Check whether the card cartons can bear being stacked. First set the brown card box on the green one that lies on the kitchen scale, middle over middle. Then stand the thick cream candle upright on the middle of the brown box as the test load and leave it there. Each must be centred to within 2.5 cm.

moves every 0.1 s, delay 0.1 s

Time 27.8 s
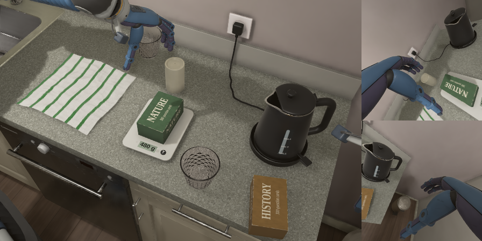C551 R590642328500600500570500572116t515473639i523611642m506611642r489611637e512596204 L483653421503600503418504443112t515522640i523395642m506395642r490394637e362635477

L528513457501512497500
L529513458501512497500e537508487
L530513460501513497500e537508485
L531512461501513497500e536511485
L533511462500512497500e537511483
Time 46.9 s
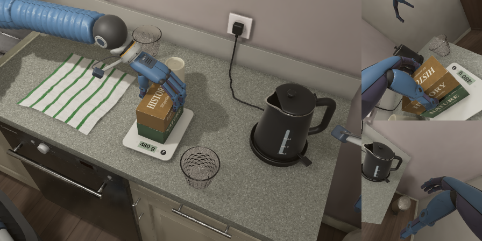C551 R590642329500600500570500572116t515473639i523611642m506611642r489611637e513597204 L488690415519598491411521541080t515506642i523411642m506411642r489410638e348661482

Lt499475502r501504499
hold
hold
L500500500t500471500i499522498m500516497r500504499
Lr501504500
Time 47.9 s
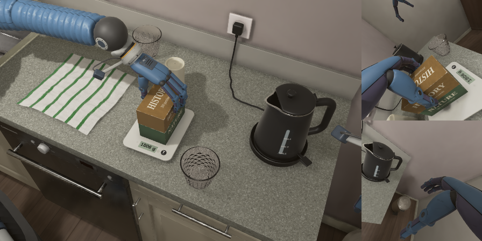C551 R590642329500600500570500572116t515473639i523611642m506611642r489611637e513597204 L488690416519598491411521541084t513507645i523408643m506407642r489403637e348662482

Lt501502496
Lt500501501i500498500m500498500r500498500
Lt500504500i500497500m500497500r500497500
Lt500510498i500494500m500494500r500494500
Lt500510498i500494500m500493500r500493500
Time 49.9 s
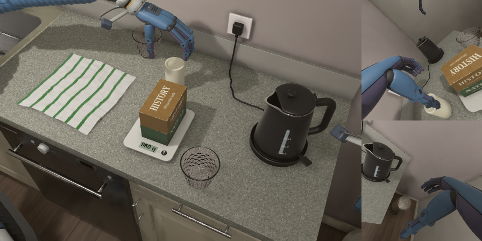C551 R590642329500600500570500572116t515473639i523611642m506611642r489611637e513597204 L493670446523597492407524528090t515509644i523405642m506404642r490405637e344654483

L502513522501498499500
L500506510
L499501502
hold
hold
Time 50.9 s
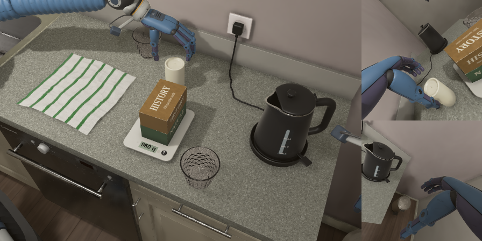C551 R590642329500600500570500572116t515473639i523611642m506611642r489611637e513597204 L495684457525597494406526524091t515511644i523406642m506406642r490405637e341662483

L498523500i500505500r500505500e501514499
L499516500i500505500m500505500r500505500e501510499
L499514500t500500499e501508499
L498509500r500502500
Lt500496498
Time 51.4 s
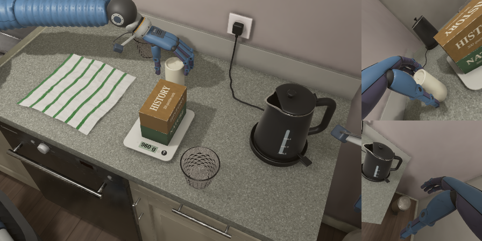C551 R590642329500600500570500572116t515473639i523611642m506611642r489611637e513597204 L495698457525597494406526524082t515510643i523412642m506412642r490411637e340668483

Lt500497500
Li500502500m500502500r500503500
L499498500t500492503i500507500m500505500r500506500
Lt500497501i500503500m500503500r500503500
Lt500498500i500504500m501500500r500504500
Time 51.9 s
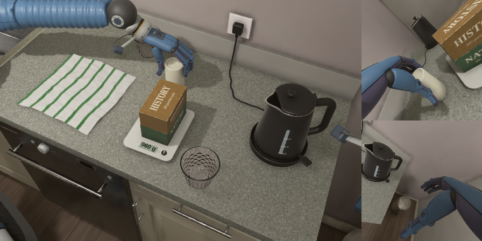C551 R590642329500600500570500572116t515473639i523611642m506611642r489611637e513597204 L495699457525597494406525524074t515504642i523415642m506414642r490415637e340668483

Lt500504499i500502500m500501500r500505500
Lt500494501i500506499m500504499
Lt500486504i499510499m500506499
Lt500482504i499511499m500506499
Lt500481503i499514498m500509499
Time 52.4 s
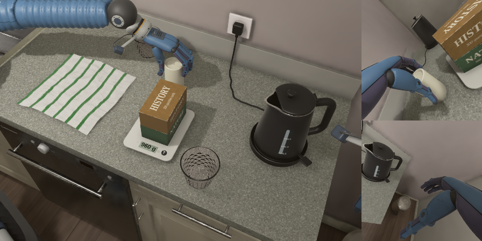C551 R590642329500600500570500572116t515473639i523611642m506611642r489611637e513597204 L495699457525597494406525524068t515501643i523419642m506417642r490421637e340668483

L499498500r500504499
L499496500t501486501
L499492500
L499486499r500503500
L498476497
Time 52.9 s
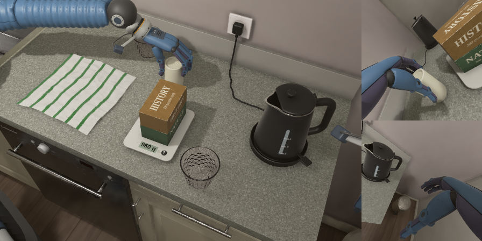C551 R590642329500600500570500572116t515473639i523611642m506611642r489611637e513597204 L495698457525597494406525524064t515498644i523421642m506419642r490422637e340668483

L498468496
L498469496
L498477496e504490500
L498487497
L498493499
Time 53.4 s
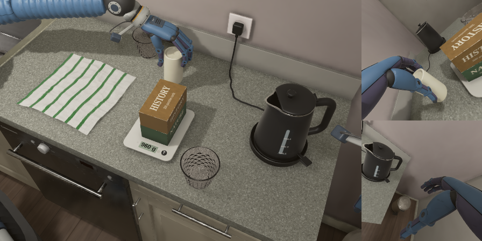C551 R590642329500600500570500572116t515473639i523611642m506611642r489611637e513597204 L495686455525597494406525524064t515499644i523421642m506419642r489423637e341662483

hold
hold
L498487498
L498475496t499485502r500503500
L497461491500500499500
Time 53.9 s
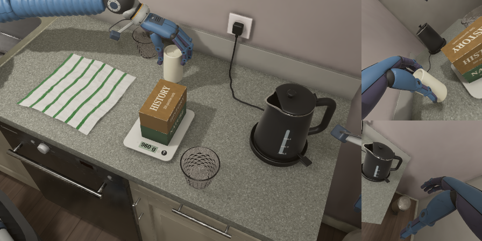C551 R590642329500600500570500572116t515473639i523611642m506611642r489611637e513597204 L495684455525597494406525524064t515499644i523421642m506419642r489423637e341661483

L496453486501500498500e507479499
L495452478e505476499
L494456471501500498500e508478498
L493465463e507482498
L491474456501500498500e507486498
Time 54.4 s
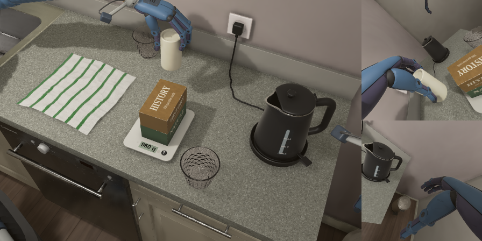C551 R590642329500600500570500572116t515473639i523611642m506611642r489611637e513597204 L493662445527596495407527524063t514498644i523421642m506419643r489423638e343650483

L490485452e508489498
L490493451501500499500e509491498
L491504453e511496498
L492512459500500499500e509502499
L494517474e506507500
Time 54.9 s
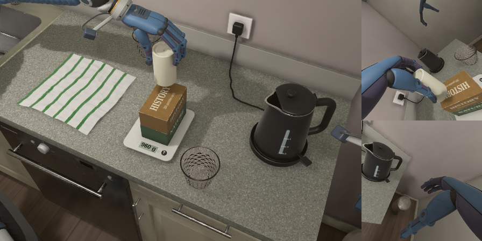C551 R590642329500600500570500572116t515473639i523611642m506611642r489611637e513597204 L489657421529596497407529525063t514498644i523421642m506419643r489423638e346644482

L496515489e502509501
L497513497e501509501
L498509499
L499504499
hold
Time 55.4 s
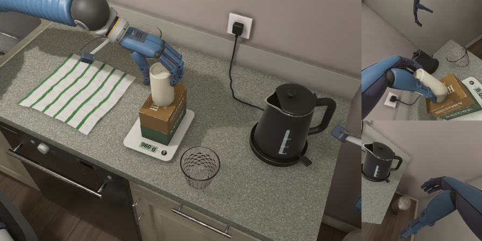C551 R590642329500600500570500572116t515473639i523611642m506611642r489611637e513597204 L488665413529596497408529524063t514498644i523421642m506419643r489423638e347647482

L498499500
hold
L498500500t501489502i499509499m500505499
L499499500t500497501i500503500m500502500r500501500
Lt500501500i500499500m500499500r500499500
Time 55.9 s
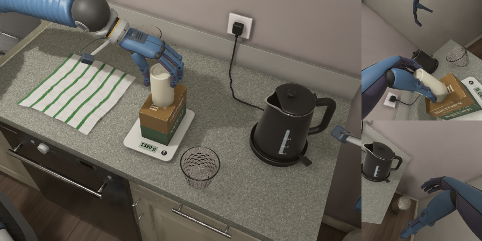C551 R590642329500600500570500572116t515473639i523611642m506611642r489611637e513597204 L488666413529596497408529525063t514498644i523421642m506418643r489423638e347647482

L499498500
Lt500501500i500499500m500499500r500499500
Lm500499500r500499500
L498496500t500502500i500497500m500497500r500497500
L498490500t500507498i500491499m500492499r500491500
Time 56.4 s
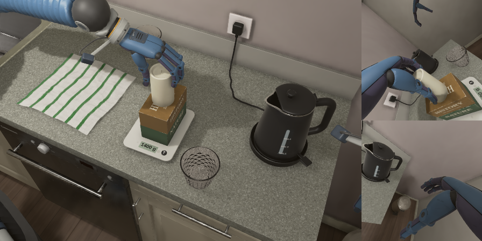C551 R590642329500600500570500572116t515473639i523611642m506611642r489611637e513597204 L488666413529596497408529525068t514501644i523419643m506416643r489421638e347647482

L498481500t500511499i500486499m500490499r500486499
L499469500t501509498i500490500r500487499
L498459499t500508499i500496500m500497500e506482497
L492454497t501501501e500476497
L484455494t500499502
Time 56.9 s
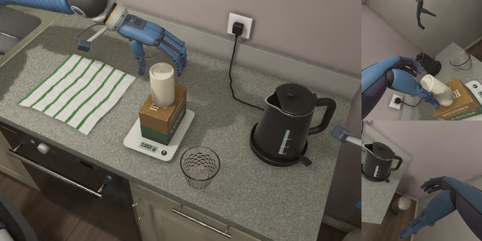C551 R590642329500600500570500572116t515473639i523611642m506611642r489611637e513597204 L488654413529596497408529525091t515512642i523406642m506406642r489406637e348641481

L472462491r501500500
L464474488
L467484489
L476489491
L487495495
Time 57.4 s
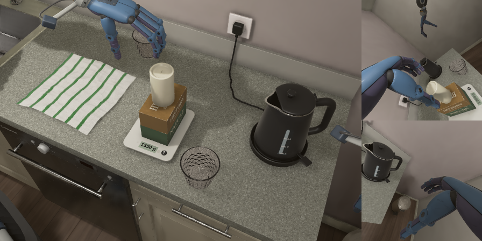C551 R589642329500600500570500572116t515473639i523611642m506611642r489611637e513597204 L475637408530595497408530525090t515511644i523406642m506406642r490405637e340633481

hold
hold
hold
L498498500
hold
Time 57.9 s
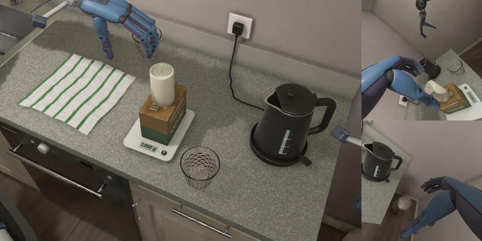C551 R590642329500600500570500572116t515473639i523611642m506611642r489611637e513597204 L472636407529596497408529525090t515511644i523406642m506406642r490405637e339633481

L498498500
hold
hold
hold
hold
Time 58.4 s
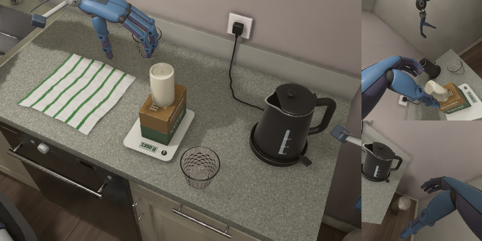C551 R590642329500600500570500572116t515473639i523611642m506611642r489611637e513597204 L472636407529596497408529525090t515511644i523406642m506406642r490405637e339633481

done
